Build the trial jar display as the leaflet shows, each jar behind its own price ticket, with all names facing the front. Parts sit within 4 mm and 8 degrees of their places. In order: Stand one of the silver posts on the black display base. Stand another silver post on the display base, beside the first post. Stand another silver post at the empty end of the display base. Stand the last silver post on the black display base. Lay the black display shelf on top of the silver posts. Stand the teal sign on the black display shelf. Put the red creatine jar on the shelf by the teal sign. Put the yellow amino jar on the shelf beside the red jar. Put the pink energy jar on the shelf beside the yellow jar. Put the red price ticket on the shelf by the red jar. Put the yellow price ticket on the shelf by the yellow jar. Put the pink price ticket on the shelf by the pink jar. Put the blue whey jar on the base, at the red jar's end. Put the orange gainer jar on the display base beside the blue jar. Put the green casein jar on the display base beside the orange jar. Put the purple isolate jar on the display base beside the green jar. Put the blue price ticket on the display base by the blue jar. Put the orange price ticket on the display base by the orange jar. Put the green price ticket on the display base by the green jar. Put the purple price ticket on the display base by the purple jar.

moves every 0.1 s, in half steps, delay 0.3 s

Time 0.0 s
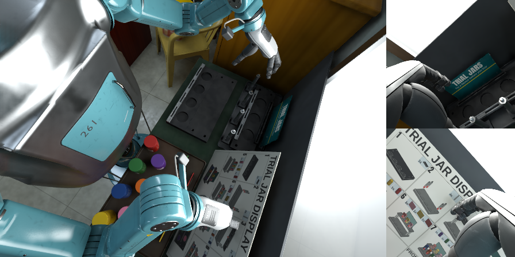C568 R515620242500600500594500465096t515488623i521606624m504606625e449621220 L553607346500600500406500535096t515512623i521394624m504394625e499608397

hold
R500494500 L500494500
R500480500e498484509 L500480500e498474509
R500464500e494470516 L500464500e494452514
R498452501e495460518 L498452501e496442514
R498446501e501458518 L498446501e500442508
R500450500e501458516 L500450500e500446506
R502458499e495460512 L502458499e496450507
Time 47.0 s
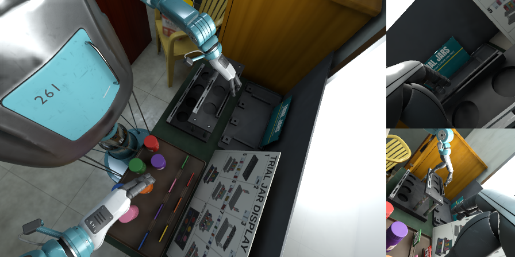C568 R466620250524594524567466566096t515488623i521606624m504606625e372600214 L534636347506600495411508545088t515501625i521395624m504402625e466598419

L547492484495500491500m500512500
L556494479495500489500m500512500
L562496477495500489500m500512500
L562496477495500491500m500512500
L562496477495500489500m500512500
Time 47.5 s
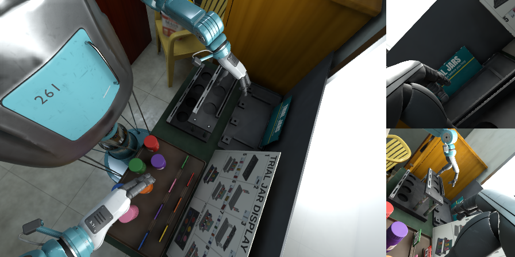C568 R466620250524594524567466566096t515488623i521606624m504606625e372600214 L544632344514599492412516545085t515507624i521394624m504420625e470599416

L560496476493500485500t500494501i499507502m500500499
L560496476491500484500t500483502i499515503m500501498
L560496476491500484500t500496500i500508501m500504500
L561496475493500483500t500495499i500508499m500503501
L561498475493500485500t500496498i500506498m500503501
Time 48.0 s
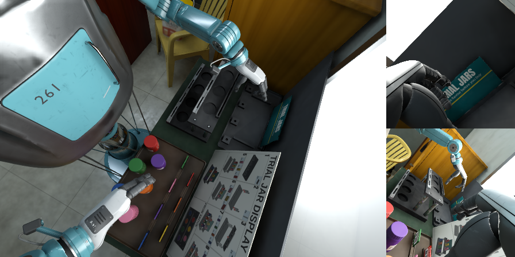C568 R466620250524594524567466566096t515488623i521606624m504606625e372600214 L561631337525596487415528544074t515504625i521397625m504433625e477602407

L560498476493500485500t500492499i500509499m500503500
L560498476493500485500t500490500i500512500
L557500474492500486500t500488500i500514500m500502500
L552506478490500482500t500488500i500513500
L543514483493500483500t500488500i500512500
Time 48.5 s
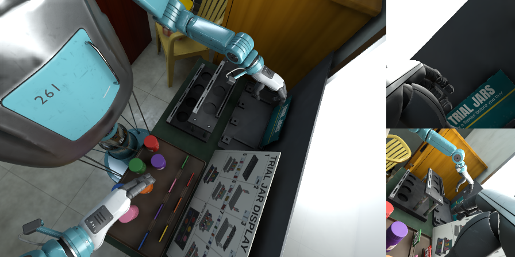C568 R466620250524594524567466566096t515488623i521606624m504606625e372600214 L578630330538591480419542541052t515492624i521413625m504437625e484603397

L535524485494500487500t500489500i500511500
L526530488495498491500t500489500i500511500
L517534493498498492500t500495499i500503500m500502500
L510528497498500492500t501486496i500508498m500505498
L502522499t500497500i500503500m500499500
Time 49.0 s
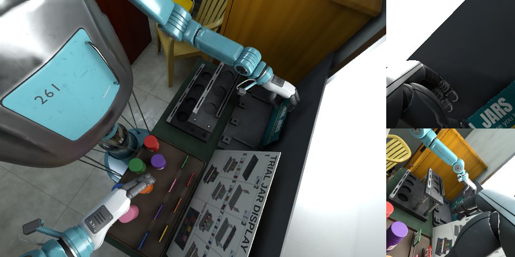C568 R466620250524594524567466566096t515488623i521606624m504606625e372600214 L591634325549584474426555538025t515475625i521432625m504439625e489604387

L500514500t500495499i500504499m500501499
Lt501490497i500507498m500502499
L500500500499500498500t500503501i500498501m500499501
Lt500497500i500502500m500501500
Lt499507503i500496502m500497502
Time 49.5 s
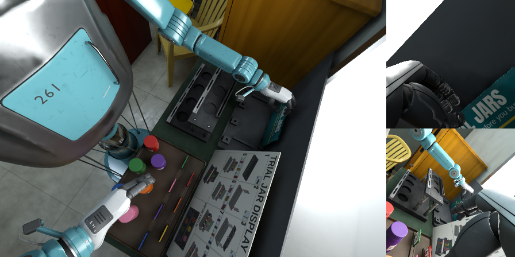C568 R466620250524594524567466566096t515488623i521606624m504606625e372600214 L593640324552581473428558537011t515466623i521440624m504440624e489605383

L503506497m500498501
L510516493
L512520492
L508520493
L496516501499500502500
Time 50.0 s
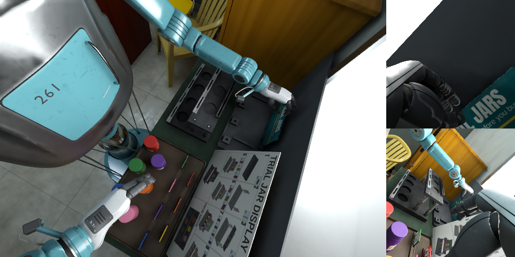C568 R466620250524594524567466566096t515488623i521606624m504606625e372600214 L593640324553581473428559537012t515467624i521439625m504439626e489605382

L484508509
L475506514
L475506514m501502499
L482502510m501503499
L493496504504500505500
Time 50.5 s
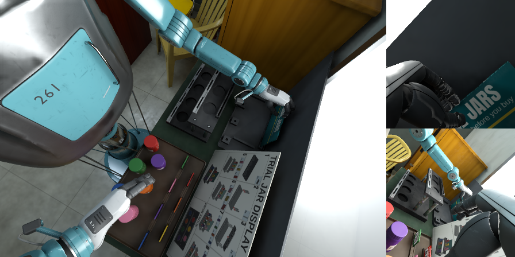C568 R466620250524594524567466566096t515488623i521606624m504606625e372600214 L592643324552581472428559537015t515467625i521439625m504437626e490605381

L504492499508500512500m500503499
L511490495510500520500m500501499
L513492494511500524500
L511494495511500524500m500499501
L509494495510500520500
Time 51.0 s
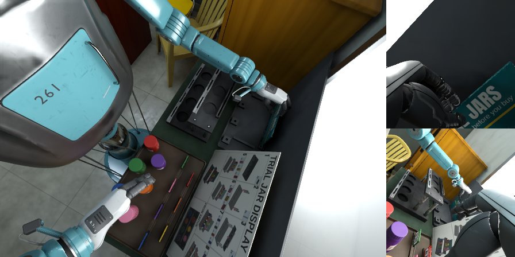C568 R466620250524594524567466566096t515488623i521606624m504606625e372600214 L590643325547585476425553539013t515468625i521439625m505440625e488606384

L508496498509500516500
L504498499505500509500
hold
L500498500
L500498500500500500500
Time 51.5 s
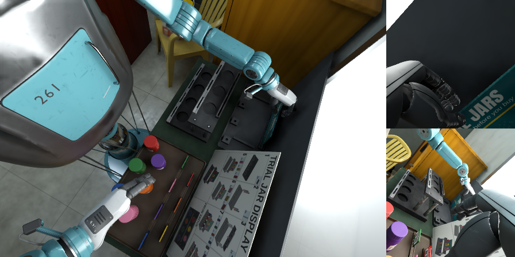C568 R466620250524594524567466566096t515488623i521606624m504606625e372600214 L592642324531594484417535543014t515468625i521439625m504439626e497599382

hold
L501508498
L503520497501500502500
L503528497
L502530499
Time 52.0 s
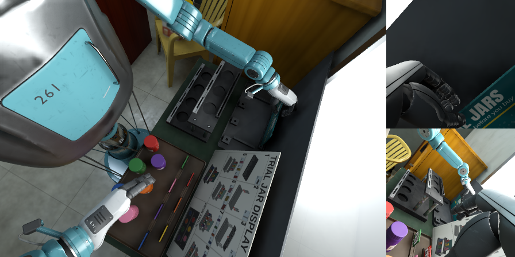C568 R466620250524594524567466566096t515488623i521606624m504606625e372600214 L592642324531594484416534543014t515468625i521439625m504439626e497598382

L500522500
L500510500
hold
hold
Lt500494500i500505500m500506500
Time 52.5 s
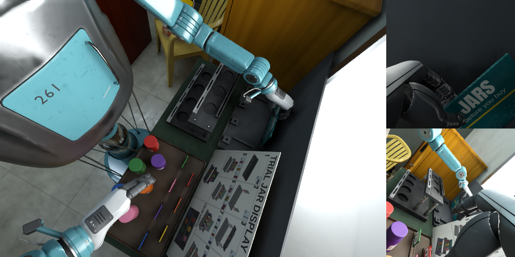C568 R466620250524594524567466566096t515488623i521606624m504606625e372600214 L593648324530594484416534543014t515468625i521439625m504439626e498598380

hold
Lt500494500i500506500m500506500
Lt500494500i500506500m500506500
Lt500494500i500506500m500505500
Lt500497499i500502499m500502499
L500502500t501493497i500503498m500502498
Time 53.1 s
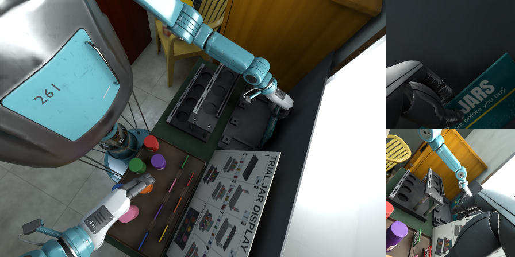C568 R466620250524594524567466566096t515488623i521606624m504606625e372600214 L593648324530594484416534543003t515462625i521444626m504444626e498598379

Lt501489495i500505497m500503497
Lt501490496
Lt501490497i499507498m500505498
hold
hold
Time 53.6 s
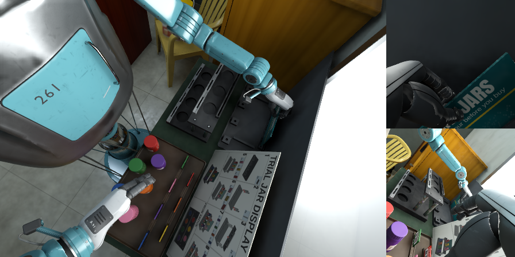C568 R466620250524594524567466566096t515488623i521606624m504606625e372600214 L593648324530594485416534543000t515461624i521446625m504446626e498598379

L500486500
L498470501
L492454502
L481446508502500501500
L461440516506500505500
L442438522504500507500
L428438526504500507500
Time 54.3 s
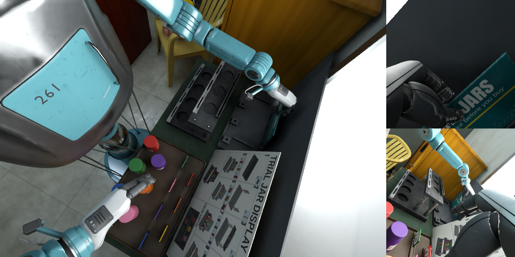C568 R466620250524594524567466566096t515488623i521606624m504606625e372600214 L591641324530594485416533543000t515461625i521446626m504446626e497598382

L423440528504500507500
L421440528506500506500
L421440528507500508500e484478559
L423442528505500509500e488472556
L423442528505500509500
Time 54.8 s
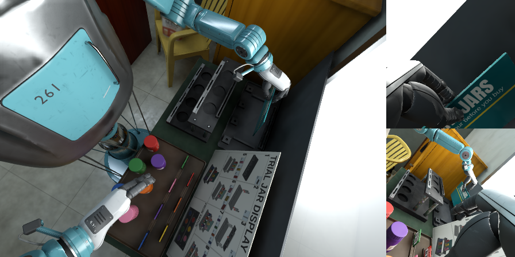C568 R466620250524594524567466566096t515488623i521606624m504606625e372600214 L574625331525596489414527544000t515461625i521446626m504447626e492598396

L423442530507500508500
L425446527507500508500
L434460524504500507500
L448476520504500507500
L466496512
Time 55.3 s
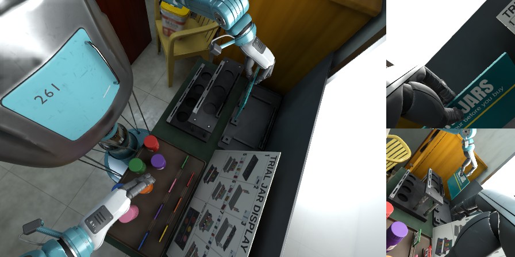C568 R466620250524594524567466566096t515488623i521606624m504606625e372600214 L553609338519598494413520545000t515461625i521446626m504447626e487592411

L483510505501500504500
L494510502
L498504501501500502500
hold
hold
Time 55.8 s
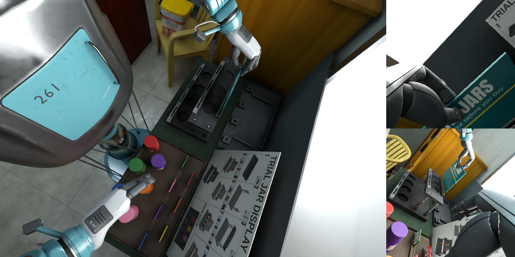C568 R466620250524594524567466566096t515488623i521606624m504606625e372600214 L542606342515599497412515545000t515461625i521446626m504447626e485588417

L502502499500504500500
L504504499501506502500
L504504499501506502500
L502504499501506502500
L502506499
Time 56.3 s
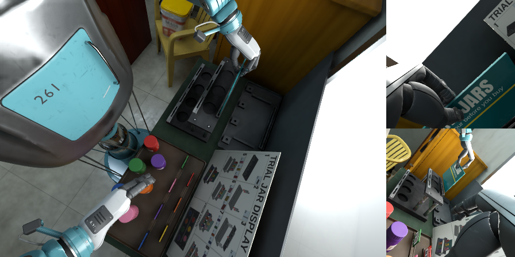C568 R466620250524594524567466566096t515488623i521606624m504606625e372600214 L543607342514599497413514547000t515461625i521446626m504447626e484588417

L500510500
L498514501498500499500
L496516501497500497500
L493512498
L491506497497500497500
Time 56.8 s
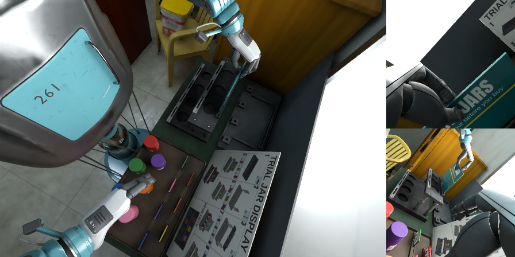C568 R466620250524594524567466566096t515488623i521606624m504606625e372600214 L543609342513599496414513550000t515461625i521446626m504447626e484587417

L494506500494500495500
L496510507493500498500
L497510511493500498500
L499512511493500498500
L500510506
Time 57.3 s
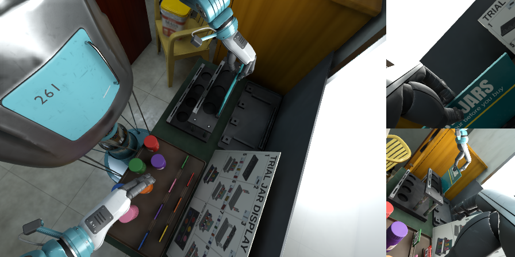C568 R466620250524594524567466566096t515488623i521606624m504606625e372600214 L541612342516598493415518549000t515461625i521446626m504447626e480589419

L499510502499500498500
L505504496502500501500
L511502495505500509500
L515500493506500513500
L513500494505500511500
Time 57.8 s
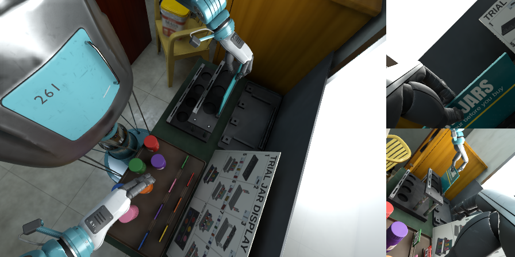C568 R466620250524594524567466566096t515488623i521606624m504606625e372600214 L541614343518598489415521549000t515461625i521446626m504447626e475589422

L507500496
L502500499501500502500
hold
hold
Lt500492497i500504498m500502499
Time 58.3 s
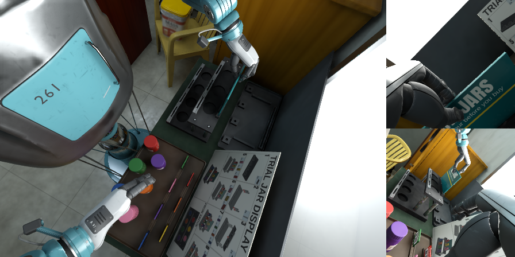C568 R466620250524594524567466566096t515488623i521606624m504606625e372600214 L544614342510599493414512549000t515461625i521446626m504447626e482589418

Lt500497499i500501499m500501499
Lt500501500i500499500m500499500
Lt500501500i500499500m500499500
Lt500502500i500498500m500498500
Lt500502500i500498500m500497500
Lt500506500i500494500m500494500
Lt500508500i500492500m500491500
hold
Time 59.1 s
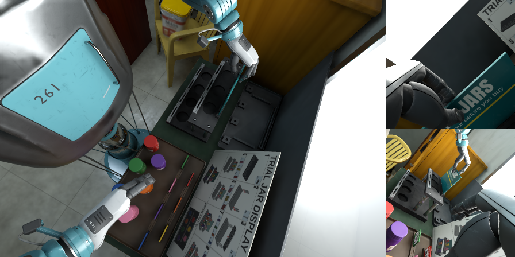C568 R466620250524594524567466566096t515488623i521606624m504606625e372600214 L544614342510599493414512549003t515463625i521444626m504445626e482589418

hold
Lt500501500
hold
L500498500t500501500i500499500
L500486500
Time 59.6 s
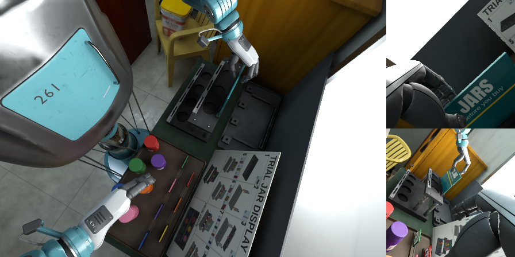C568 R466620250524594524567466566096t515488623i521606624m504606625e372600214 L544614342510599493414512549020t515471625i521436625m504435626e482589418

L500474500499500496500
L498476501493500485500
L496484501487500477500
L493488504483498472500
L493488504482498468500
L492490507484500467500
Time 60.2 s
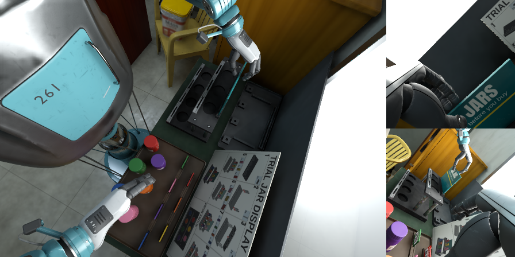C568 R466620250524594524567466566096t515488623i521606624m504606625e372600214 L544610342515599491414517549022t515472625i521435625m504435626e481588419

L489494512484502469500
L483500520482506470500
L477504528481510470500
L473510533481510470500
L466518533483512472500
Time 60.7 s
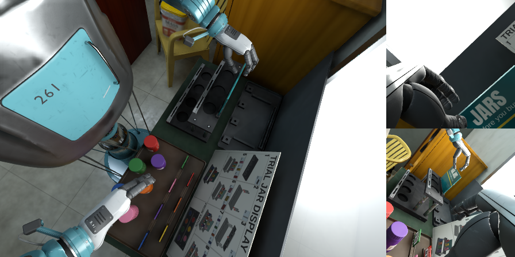C568 R466620250524594524567466566096t515488623i521606624m504606625e372600214 L543607343541588476424547544022t515472625i521435625m504435626e463594423

L459538529488518481500
L449556526493522490500
L442570522497526497500
L436578515500528500500
L432576498501528502500
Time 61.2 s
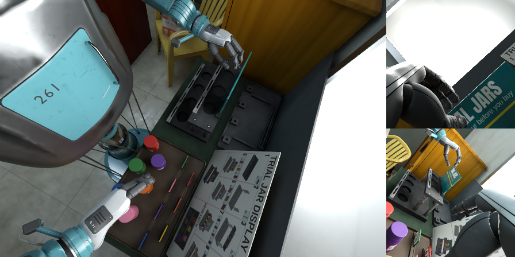C568 R466620250524594524567466566096t515488623i521606624m504606625e372600214 L535611351556571458443570543022t515472625i521435625m504435626e440591428

L430570477501530502500
L428558457502530501500
L429550444503530503500
L428544436503530503500
L428544434505530503500
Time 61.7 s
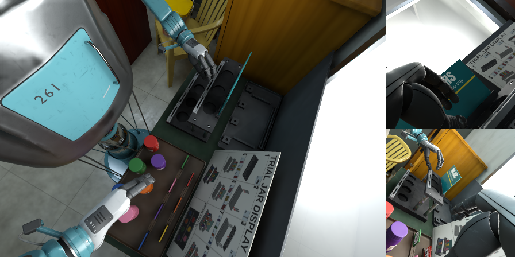C568 R466620250524594524567466566096t515488623i521606624m504606625e372600214 L517630351545570444457572555022t515472625i521435625m504435626e439582434

L430544434505530503500
L430542435503528503500
L436538440503526503500
L444536446503524503500
L459526460502518501500
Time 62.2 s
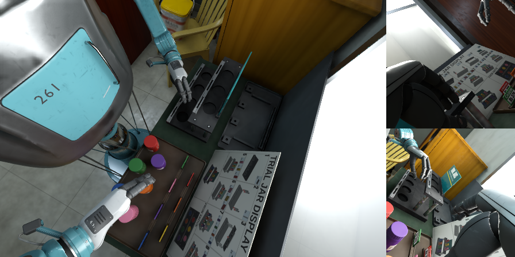C568 R466620250524594524567466566096t515488623i521606624m504606625e372600214 L497643334528572437472569567022t515472625i521435625m504435626e446587431

L473516475502512501500
L486508488
hold
hold
hold
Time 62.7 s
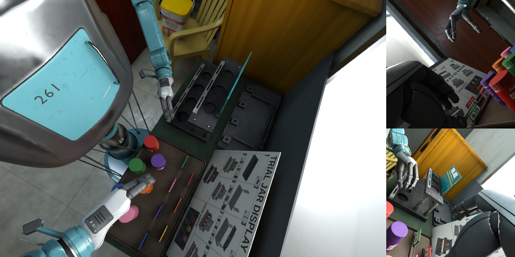C568 R466620250524594524567466566096t515488623i521606624m504606625e372600214 L483651322515574435484567572022t515472625i521435625m504435626e452593426

B500500502
B500501508
B500502517
B499502526
B499503534
B499504542
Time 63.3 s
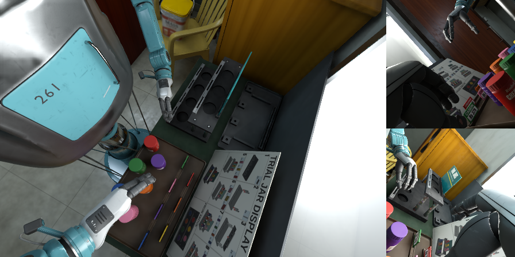C568 R467620251524594524566466567096t515488623i521606624m504606625e373600213 L482651322515574435483567573022t515472625i521435625m504435626e451593427

B499505549
B498506556
L500500500 B498507562
B498507567
B498507571
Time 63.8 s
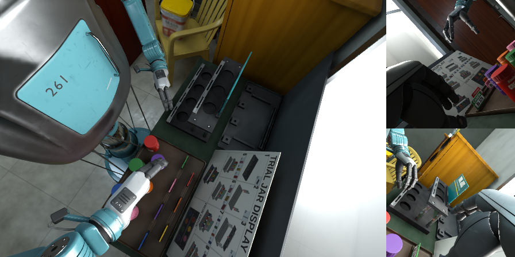C568 R476620261520594528556466576096t515488623i521606624m504606625e389600211 L482651334524574438473567569022t515472625i521435625m504435626e436593433

B498507575
B498508578
B497508579
B497508580
B497508580
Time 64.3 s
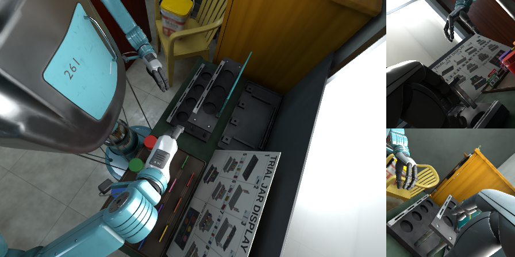C568 R490620284512594532534466588096t515488623i521606624m504606625e418600213 L476651356539574446456567560022t515472625i521435625m504435626e406593440

B498508578
B498507576
B498507573
B498507569
B498507563
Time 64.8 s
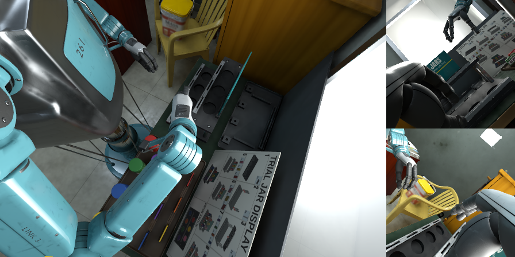C568 R496620314502594534506466594096t515488623i521606624m504606625e450600224 L461651378554574460440567544022t515472625i521435625m504435626e370593437

B498506558
B498505551
B499504544
B499503537
B499503529
